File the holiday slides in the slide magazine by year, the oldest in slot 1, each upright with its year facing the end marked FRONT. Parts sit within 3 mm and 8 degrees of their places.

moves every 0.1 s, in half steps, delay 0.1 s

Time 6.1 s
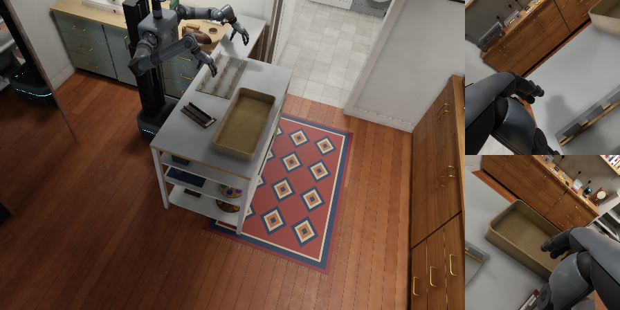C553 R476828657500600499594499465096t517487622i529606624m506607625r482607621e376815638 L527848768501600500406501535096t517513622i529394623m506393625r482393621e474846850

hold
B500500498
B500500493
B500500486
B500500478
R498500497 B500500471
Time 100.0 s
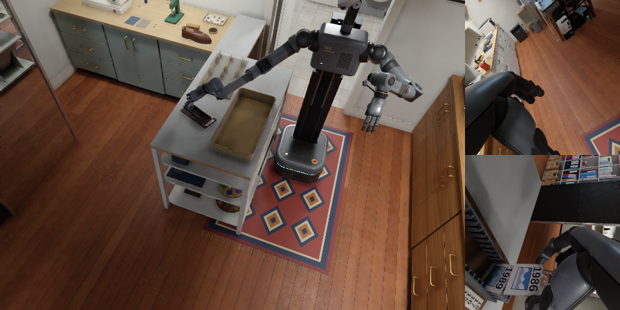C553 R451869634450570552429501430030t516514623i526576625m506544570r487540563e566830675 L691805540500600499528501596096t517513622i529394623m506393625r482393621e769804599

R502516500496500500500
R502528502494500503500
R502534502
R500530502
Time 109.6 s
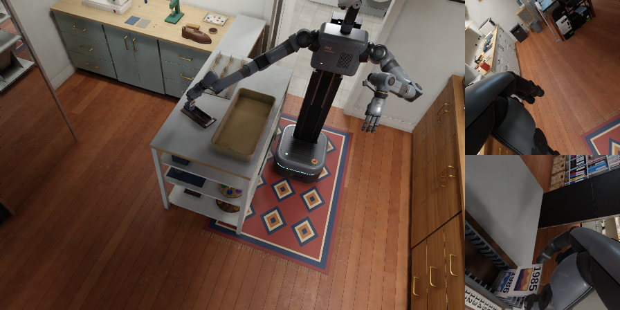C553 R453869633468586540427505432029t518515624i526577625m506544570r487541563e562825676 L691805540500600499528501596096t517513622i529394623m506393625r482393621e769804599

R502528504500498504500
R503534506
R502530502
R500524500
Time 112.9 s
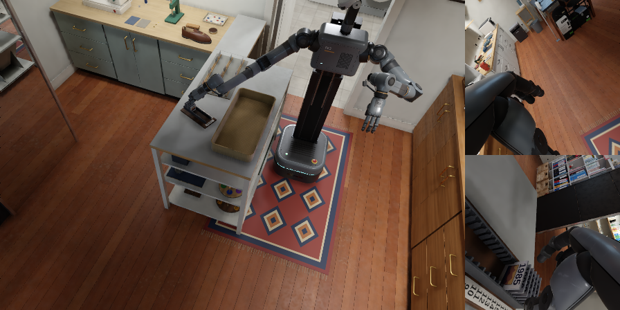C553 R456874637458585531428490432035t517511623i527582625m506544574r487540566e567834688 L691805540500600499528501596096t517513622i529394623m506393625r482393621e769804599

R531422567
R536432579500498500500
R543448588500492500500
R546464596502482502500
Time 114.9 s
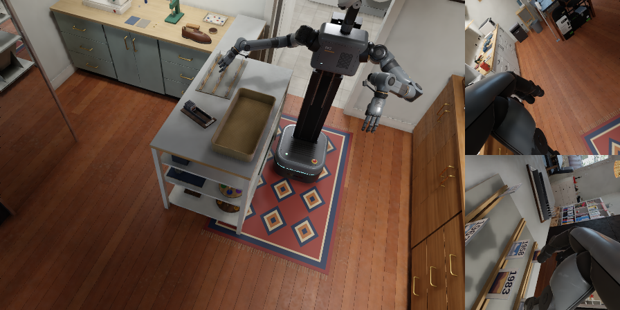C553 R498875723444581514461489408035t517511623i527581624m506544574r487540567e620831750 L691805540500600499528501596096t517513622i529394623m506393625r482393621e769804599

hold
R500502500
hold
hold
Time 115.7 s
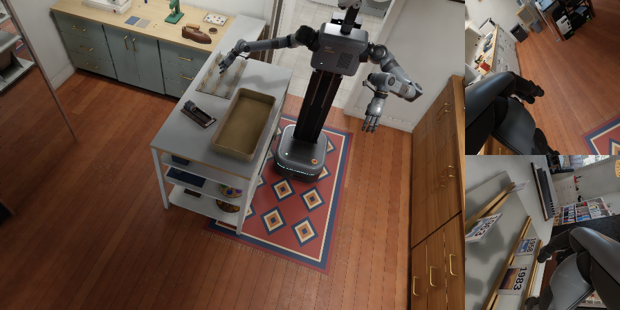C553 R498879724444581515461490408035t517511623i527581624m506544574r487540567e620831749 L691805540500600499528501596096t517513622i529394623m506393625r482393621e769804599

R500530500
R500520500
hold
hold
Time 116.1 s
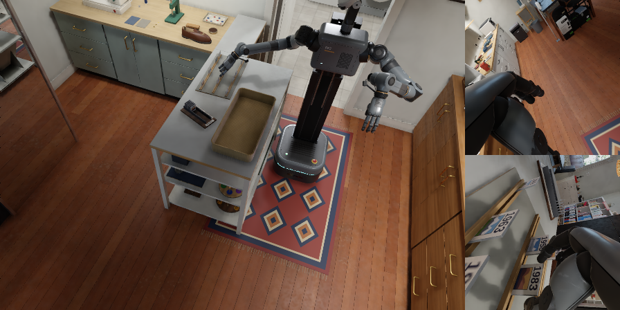C553 R499884724444581515461490408035t517511623i527581624m506544574r487540567e620833748 L691805540500600499528501596096t517513622i529394623m506393625r482393621e769804599

hold
Rt500505500i499495500
hold
Ri499495500
Rt500499500i500500501
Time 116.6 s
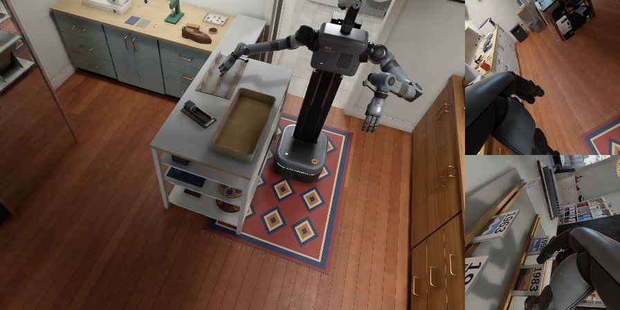C553 R499885724444581515461490408030t517514623i526578624m506544574r487540567e620833748 L691805540500600499528501596096t517513622i529394623m506393625r482393621e769804599

Rt501502500i500498500m500500499r500500499
Rm500500498r500500497
R498492500t501503500i500496500m500500497
R498476500t500504500m500500497r500500497
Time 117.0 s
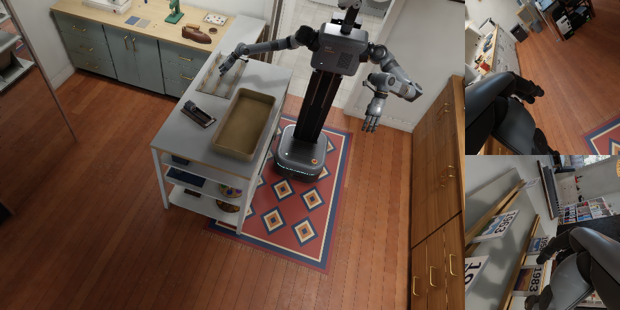C553 R499884724444581515461490408030t517514623i526577625m506544574r487540566e620833748 L691805540500600499528501596096t517513622i529394623m506393625r482393621e769804599

R492458501
R480446502
R467440489500502500500i500496499m500500499
R454444463502504500500
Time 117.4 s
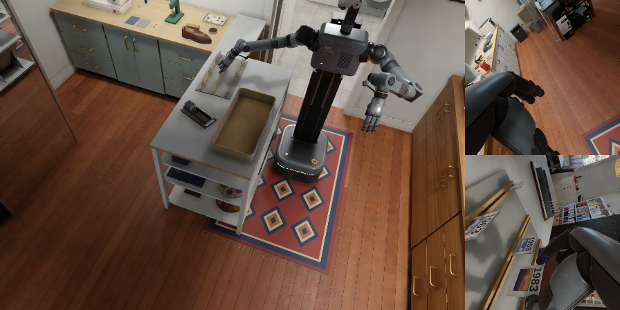C553 R497876724444581515461490408029t517515623i526577625m506544571r487540563e619830750 L691805540500600499528501596096t517513622i529394623m506393625r482393621e769804599

R451460435502508500500e447518475
R455482412504512498500e447536457
R459496400504514498500e446542445
R461498397504514500500e445540437
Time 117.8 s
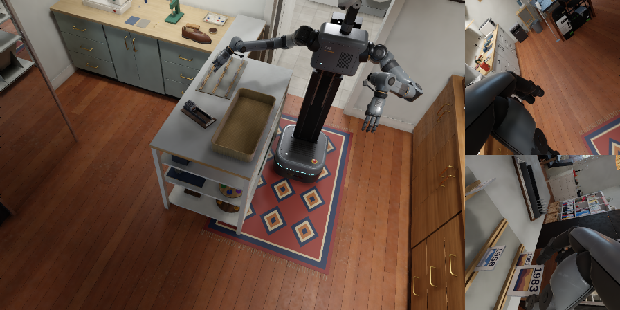C553 R487867712446582519456491411029t516515624i526577625m506544570r487540563e608833746 L691805541500600499528501596096t517513622i529394623m506393625r482393621e769804599

R461498397504512500500e444536429
R461498397504512500500
R462500399504512500500
R462500399504512500500
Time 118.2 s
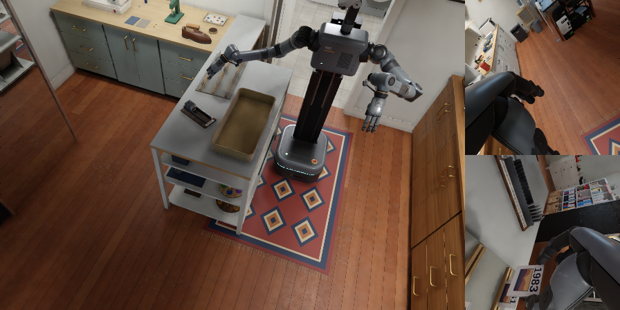C553 R479866690449582526447494415029t516515624i526577625m506544570r487540563e596841731 L691804540500600499528501596096t517513622i529394623m506393625r482393621e769804599

R461498397504512498500
R461498397504514498500
R462498399504514500500
R463500399504512500500
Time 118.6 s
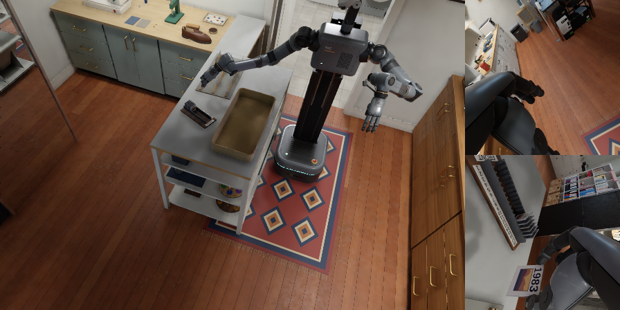C553 R470866668453582533439498421029t516515624i526577625m506544570r487540563e583843713 L691805540500600499528501596096t517513622i529394623m506393625r482393621e769804599

R464500399504512500500
R461498397504512500500
R464500403502512498500
R467506413502512498500
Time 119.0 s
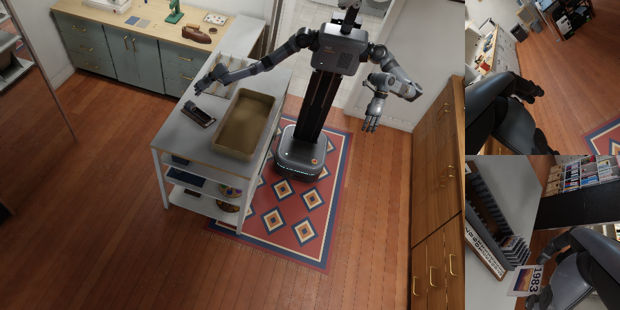C553 R462865647458581540432501427029t516515624i526577625m506544570r487540563e572839692 L691805540500600499528501596096t517513622i529394623m506393625r482393621e769804599

R475516430502508500500
R483528453
R492530477
hold
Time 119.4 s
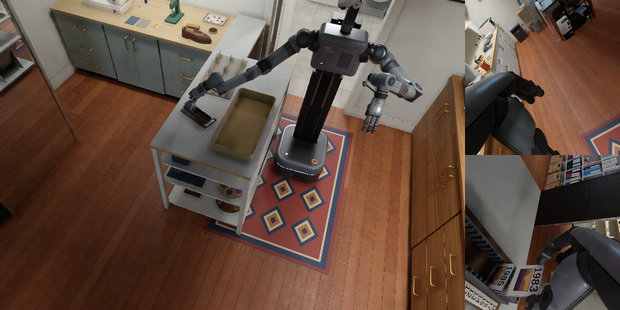C553 R457867631461581544427503432029t516515624i526577625m506544570r487540563e567831675 L691805540500600499528501596096t517513622i529394623m506393625r482393621e769804599

R500506498
hold
hold
R500502500
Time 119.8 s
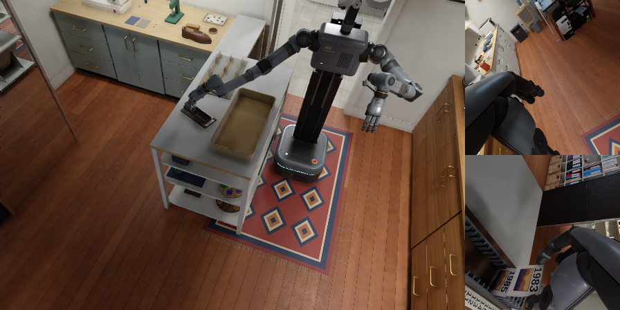C553 R456869631461581544427502431029t516515624i526577625m506544570r487540563e567831673 L691805540500600499528501596096t517513622i529394623m506393625r482393621e769804599

R500504500
R500516500502500502500
R502528500
R502532500502500502500
R500530500
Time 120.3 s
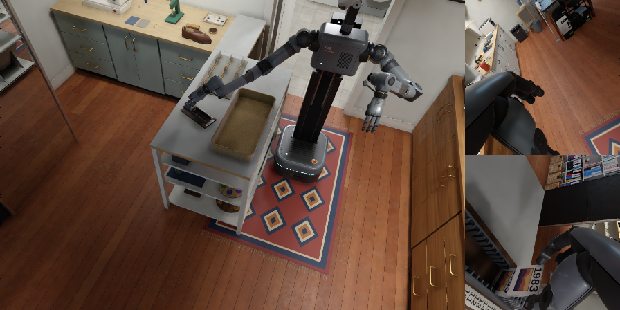C553 R456872630460580544427502431029t516515624i526577625m506544570r487540563e567831673 L691805540500600499528501596096t517513622i529394623m506393625r482393621e769804599

R500526498
R500518500
R500512500498498500500
R500506500496498502500
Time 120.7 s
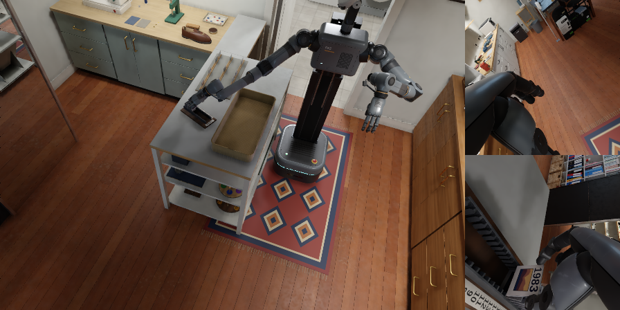C553 R456877630460580545427502431029t516515624i526577625m506544570r487540563e568831672 L691805540500600499528501596096t517513622i529394623m506393625r482393621e769804599

R502506502493500507500
R504508504489500509500
R505512506489500509500
R503516508491500509500
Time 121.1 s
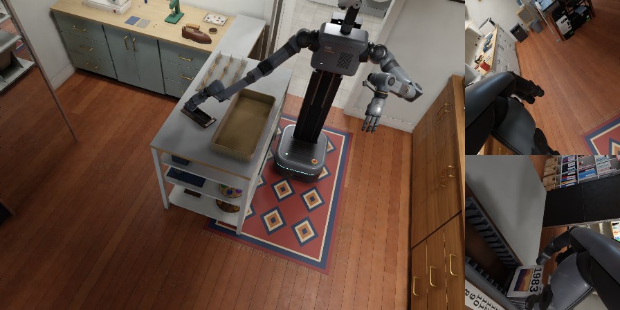C553 R457878630457580541428496431029t516515624i526577625m506544570r487540563e569834675 L691805540500600499528501596096t517513622i529394623m506393625r482393621e769804599

R503522506495500507500
R502524502496500504500
R502518500
R500512500
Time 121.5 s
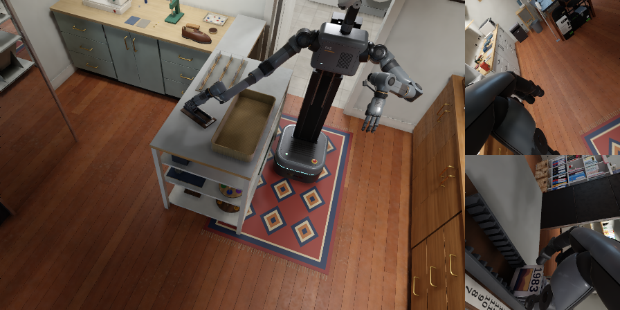C553 R457882631453580537428489431029t516515624i526577625m506544570r487540563e571837678 L691805540500600499528501596096t517513622i529394623m506393625r482393621e769804599

R500506500
R500504500
hold
hold
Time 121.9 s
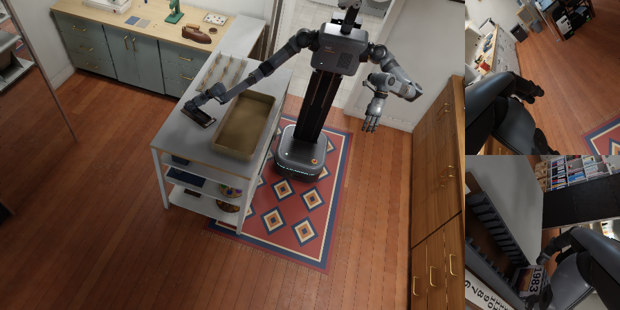C553 R457883631452580536428488431029t516515624i526577625m506544570r487540563e572837677 L691805540500600499528501596096t517513622i529394623m506393625r482393621e769804599

Rt500503500i500498500
Rt500501500i500499500
Rt500499500i500501500
Rt500498500i500501500
Rt500498500i500502500
Rt500497500i500503500
hold
Rm500500502r500500502
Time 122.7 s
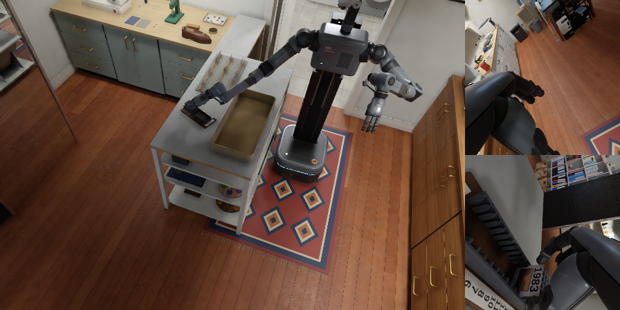C553 R457883631452580536428489431033t516512624i526579625m506544570r487540563e572837677 L691805540500600499528501596096t517513622i529394623m506393625r482393621e769804599

R500498500t501500500i500501500m500500504r500500503
R500484502t501500500r500500503
R501468508m500500503r500500502
R504448520
